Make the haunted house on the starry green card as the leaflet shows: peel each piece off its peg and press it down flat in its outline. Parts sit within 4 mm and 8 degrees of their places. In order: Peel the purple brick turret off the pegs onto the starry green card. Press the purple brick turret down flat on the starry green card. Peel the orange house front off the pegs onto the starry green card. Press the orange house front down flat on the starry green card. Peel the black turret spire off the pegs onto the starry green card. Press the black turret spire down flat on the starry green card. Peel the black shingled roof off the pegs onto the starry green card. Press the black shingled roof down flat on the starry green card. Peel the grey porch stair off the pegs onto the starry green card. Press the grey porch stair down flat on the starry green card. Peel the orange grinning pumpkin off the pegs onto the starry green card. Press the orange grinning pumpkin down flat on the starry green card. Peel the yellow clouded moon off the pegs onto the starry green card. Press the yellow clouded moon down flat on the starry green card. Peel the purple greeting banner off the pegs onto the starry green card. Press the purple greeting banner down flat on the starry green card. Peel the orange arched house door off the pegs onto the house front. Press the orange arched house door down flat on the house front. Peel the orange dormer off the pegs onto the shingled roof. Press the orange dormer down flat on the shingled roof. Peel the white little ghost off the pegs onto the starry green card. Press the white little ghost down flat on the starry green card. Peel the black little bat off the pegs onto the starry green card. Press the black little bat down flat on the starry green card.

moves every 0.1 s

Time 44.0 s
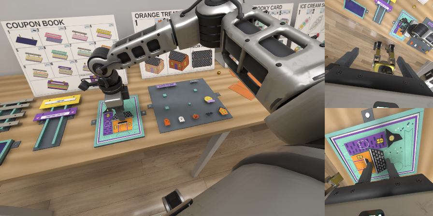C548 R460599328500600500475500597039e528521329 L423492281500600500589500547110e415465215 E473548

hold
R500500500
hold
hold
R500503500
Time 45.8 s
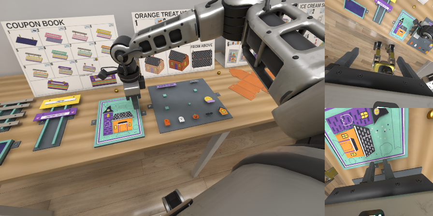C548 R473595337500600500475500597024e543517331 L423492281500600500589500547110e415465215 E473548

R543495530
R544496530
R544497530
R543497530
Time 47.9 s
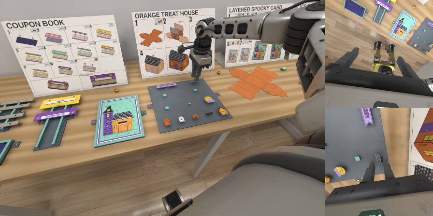C548 R539596384500600500475500597024e578523326 L423492281500600500589500547110e415465215 E473548

R500513500
R500509500
R500505500
hold
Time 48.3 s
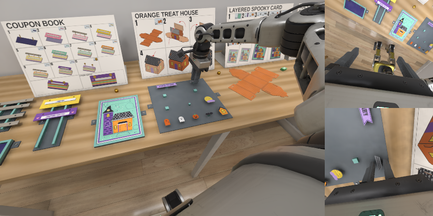C548 R539600384500600500475500597024e578525326 L423492281500600500589500547110e415465215 E473548

hold
R500500500500500500476
hold
hold
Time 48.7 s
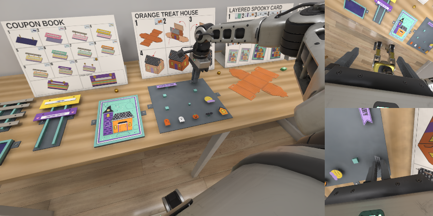C548 R539600384500600500475500597012e578525326 L423492281500600500589500547110e415465215 E473548

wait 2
R500496500
R499493499
R493491493
R486491486
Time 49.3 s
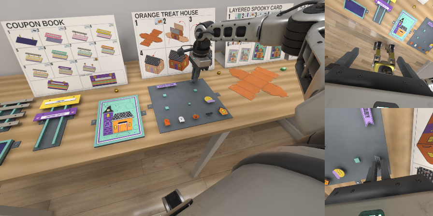C548 R538597382500600500475500597012e578524326 L423492281500600500589500547110e415465215 E473548

R477492478
R471493471
R466494466e499491499
R464495464e493490502
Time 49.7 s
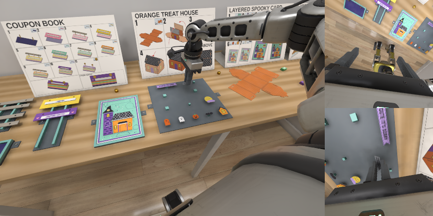C548 R526594371500600500475500597012e579521325 L423492281500600500589500547110e415465215 E473548

R463496464
R463497463
R463499463
R463499463
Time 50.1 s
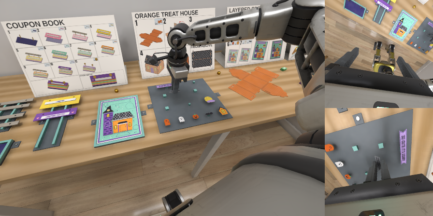C548 R510593355500600500475500597012e574518327 L423492281500600500589500547110e415465215 E473548

R464499463
R464500463e474492506
R463501464
R463501464
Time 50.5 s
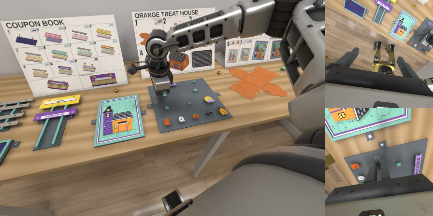C548 R494593339500600500475500597012e562515330 L423492281500600500588500547110e415465215 E473548

R463501463
R463502463
R463503463
R464503464e458497498
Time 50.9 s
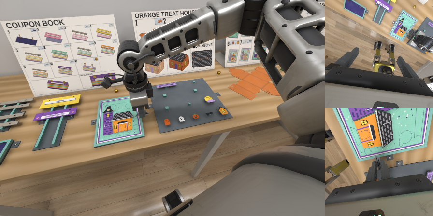C548 R478593322500600500475500597012e546515331 L423492281500600500589500547110e415465215 E473548

R467504467
R472504472
R479504479
R486504486
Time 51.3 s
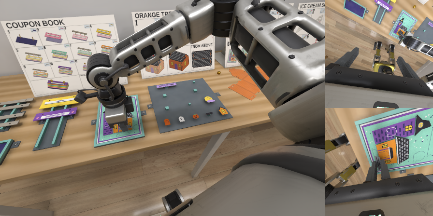C548 R466595310500600500475500597012e531515329 L423492281500600500589500547110e415465215 E473548

R493502493
hold
hold
R500500500500499500500
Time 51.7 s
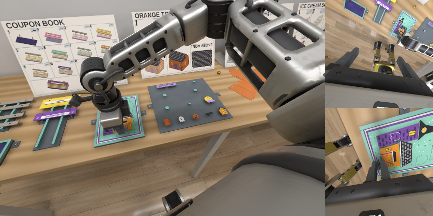C548 R465596308500600500475500597012e529516328 L423492281500600500589500547110e415465215 E473548

hold
hold
R500506500500501500500
R500511501
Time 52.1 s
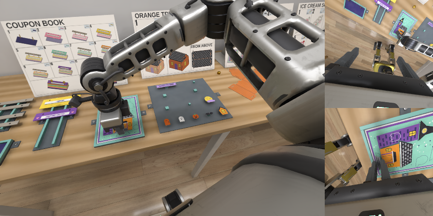C548 R464597308500600500475500597012e529516329 L423492281500600500589500547110e415465215 E473548

R500512501
R500509500
R500505500
R500502500500500500510
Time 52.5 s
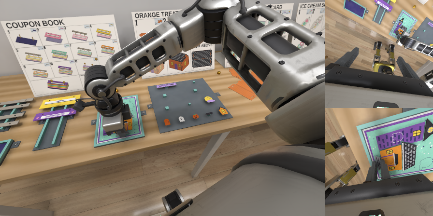C548 R464601308500600500475500597012e528518329 L423492281500600500589500547110e415465215 E473548

R500501500500500500506
hold
R500498500
R500495500
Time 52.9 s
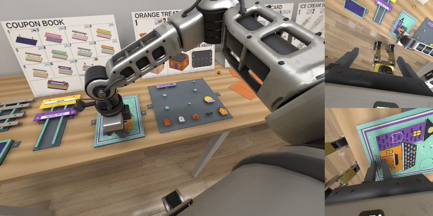C548 R464601308500600500475500597018e528518329 L423492281500600500589500547110e415465215 E473548

R500495499
R501497498
R501499498
hold
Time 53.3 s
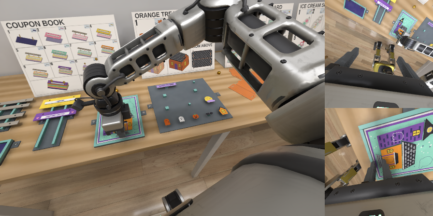C548 R465599308500600500475500597018e528518329 L423492281500600500589500547110e415465215 E473548

hold
R500500500500500500482
hold
hold
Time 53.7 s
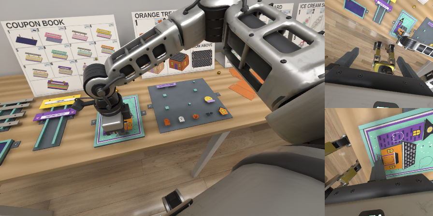C548 R465599308500600500475500597000e528518329 L423492281500600500589500547110e415465215 E473548

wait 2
R500503500
R500506500
R500507500
R500505500
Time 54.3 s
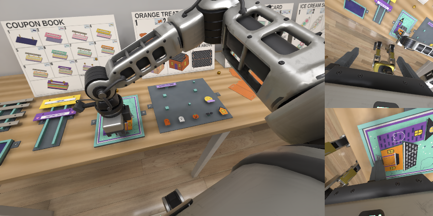C548 R465601308500600500475500597000e528519329 L423492281500600500589500547110e415465215 E473548

R500504500
hold
hold
R500499500
R501494500
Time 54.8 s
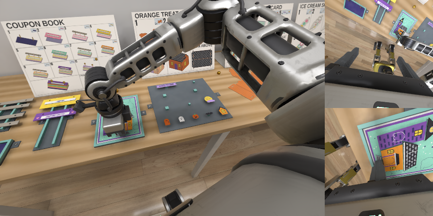C548 R465601308500600500475500597000e528518329 L423492281500600500589500547110e415465215 E473548

R508490502
R517488505500500500534
R529489508
R538490511e539488503
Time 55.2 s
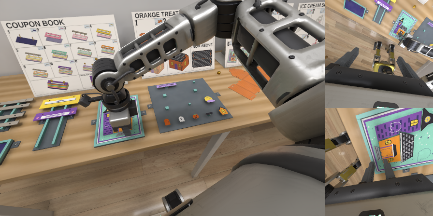C548 R472596310500600500475500597035e536516330 L423492281500600500589500547110e415465215 E473548

R545491513
R548492513
R549495514
R548496514
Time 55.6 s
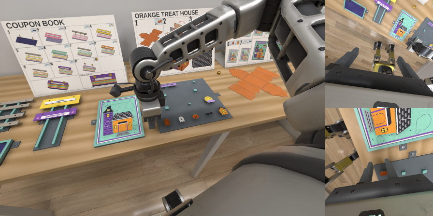C548 R492593316499600500475500597034e558513330 L423492281500600500589500547110e415465215 E473548

R549498513
R549499514
R549500514e552508479
R547501514
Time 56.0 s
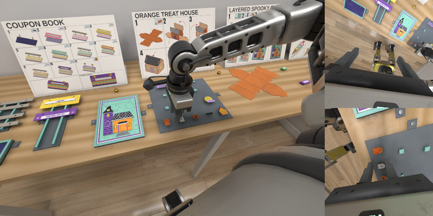C548 R513592322499600500475500597034e582516322 L423492281500600500589500547110e415465214 E473548

R543502512
R539504510e536520475
R529504508
R519504506
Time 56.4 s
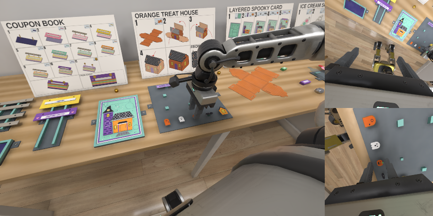C548 R529594326499600500475500597034e599523312 L423492281500600500588500547110e415465215 E473548

R509502503
hold
hold
hold
R500507500
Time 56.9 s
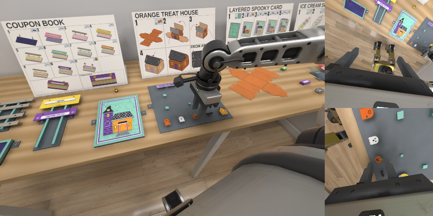C548 R532594327500600500475500597034e600524310 L423492281500600500589500547110e415465215 E473548

R500514500
R500514500
R500509501
R500505500
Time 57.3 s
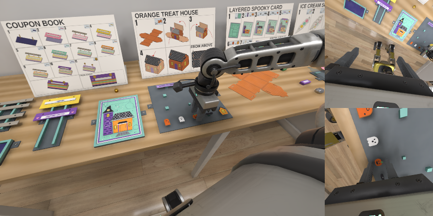C548 R532599327500600500475500597034e600525311 L423492281500600500589500547110e415465215 E473548

hold
hold
R500500500500500500466
hold
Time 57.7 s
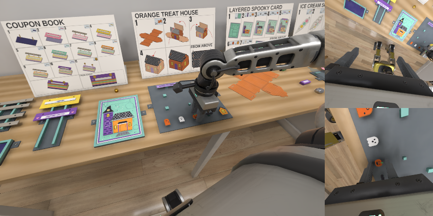C548 R532600327500600500475500597027e599525312 L423492281500600500589500547110e415465215 E473548

hold
hold
R500499500
R500496500
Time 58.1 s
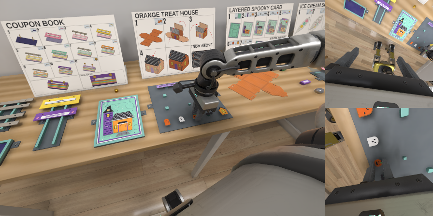C548 R532600327500600500475500597022e599525312 L423492281500600500589500547110e415465215 E473548

R498493500
R492490499
R483490497
R471490495
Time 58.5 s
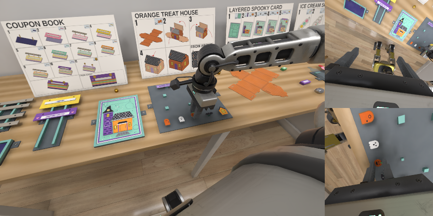C548 R528596326500600500475500597022e597523314 L423492281500600500589500547110e415465215 E473548

R461492493
R455494492e455485527
R452496491e451486525
R451498491e450489521
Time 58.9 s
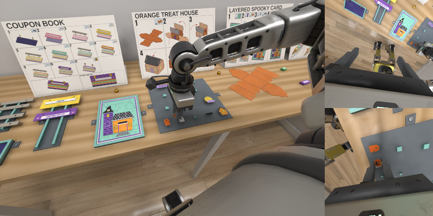C548 R510593323501600500475500597022e578518325 L423492281500600500589500547110e415465215 E473548

R451500490e449494517
R451502491e449497513
R452503491e450499509
R457505492
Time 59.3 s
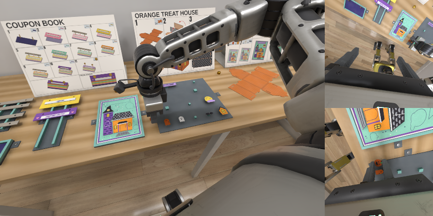C548 R489594319501600500475500597022e556516331 L423492281500600500589500547110e415465215 E473548

R462505493500499501500
R472506495
R482505496
R491503498
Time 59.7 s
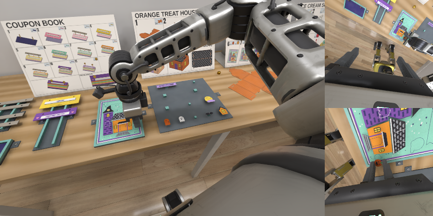C548 R476596316500600500475500597022e542518331 L423492281500600500589500547110e415465215 E473548

hold
hold
hold
R501506501
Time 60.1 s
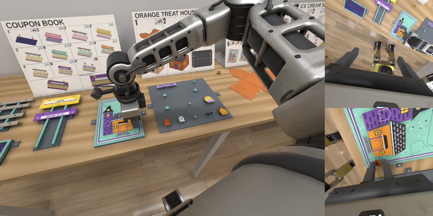C548 R475597316500600500475500597022e542518331 L423492281500600500589500547110e415465215 E473548

R500511501500499500500
R500512501
R500509500
R500505500
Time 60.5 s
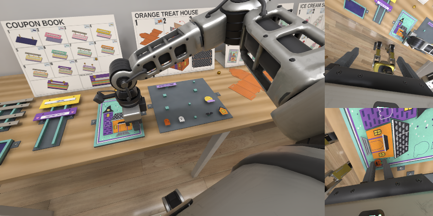C548 R475601316500600500474500596022e541520331 L423492281500600500589500547110e415465215 E473548

R500502500500500500510
R500501500500500500506
hold
hold
hold
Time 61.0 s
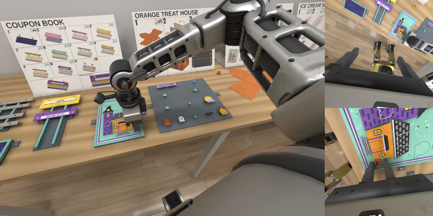C548 R475601316500600500474500596028e541521331 L423492281500600500589500547110e415465215 E473548

hold
R500499500
R500496500
R500493500
R500494500
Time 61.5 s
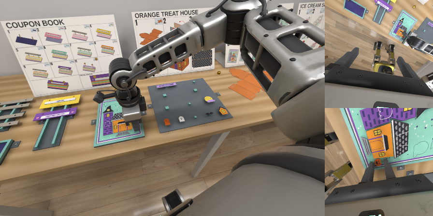C548 R475600316500600500474500596028e541520331 L423492281500600500589500547110e415465215 E473548

R501497499
R501499499
hold
R500500500500500500472
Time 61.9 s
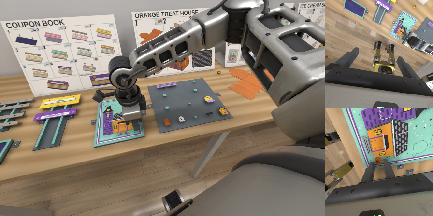C548 R475599316500600500474500596028e542519331 L423492281500600500589500547110e415465215 E473548

hold
hold
hold
hold
R500503500
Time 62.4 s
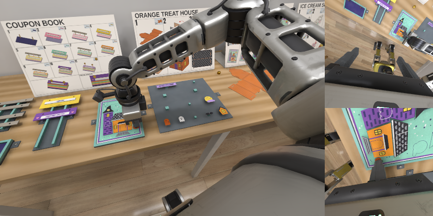C548 R475599316500600500474500596000e542519331 L423492281500600500589500547110e415465215 E473548

R500506500
R500507500
R500505500
hold
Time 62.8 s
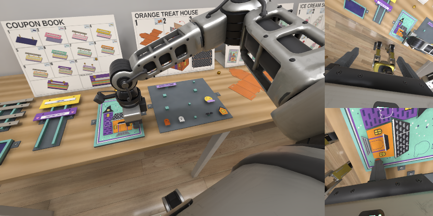C548 R475601316500600500474500596000e541520332 L423492281500600500589500547110e415465215 E473548

hold
R500499500
R501494501
R507490504
R516489507500500500540
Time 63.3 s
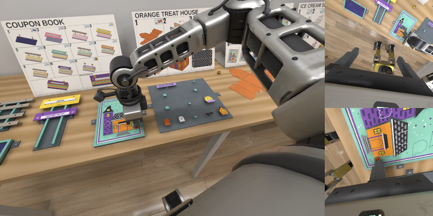C548 R477599317500600500474500596000e543519331 L423492281500600500589500547110e415465215 E473548

R528490512500500500540e531492499
R537490517500500500540e541492497
R543491520500500500514e547495494
R546493521e549497490
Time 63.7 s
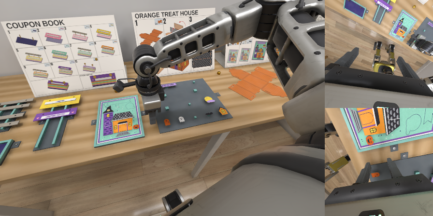C548 R489595322499600500474500596047e560517330 L423492281500600500589500546110e415465215 E473548

R547495521
R546496521
R547497521500501499500
R547498522
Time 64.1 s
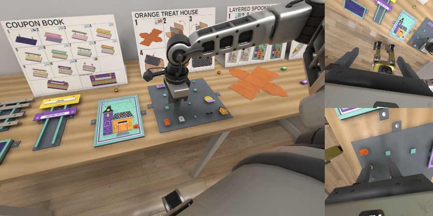C548 R512592333499600500474500597047e581518324 L423492281500600500589500547110e415465215 E473548

R547499522
R547500521
R547501521e531509477
R546501521e526508478
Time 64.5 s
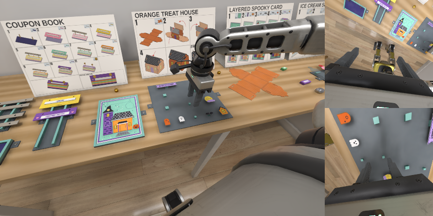C548 R530592341499600500474500597047e597523314 L423492281500600500589500547110e415465215 E473548

R542502519e520508481
R536504517
R527504513
R518503508
